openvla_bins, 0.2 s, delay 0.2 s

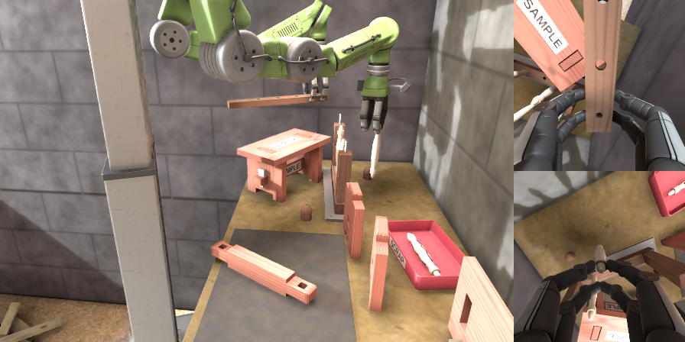R 335 -126 1126, 2 93 38, -50 34 -80, 11, tips 18 -11 145, 18 16 145, -18 6 145, -18 -3 145. L 192 -249 1299, 2 92 39, -21 -37 90, 31, tips 18 23 146, 18 -23 146, -18 -23 146, -18 23 146. Base. Camera 534, -2 -92 -39

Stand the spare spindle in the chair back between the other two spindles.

111 124 131 128 186 151 1 128 128 128 128 128 128 128 128 128 128 128 128 128 128 128 128 128 128 33 128 128 128 128 128 128 128 128 128 128 128 128 128 128 128
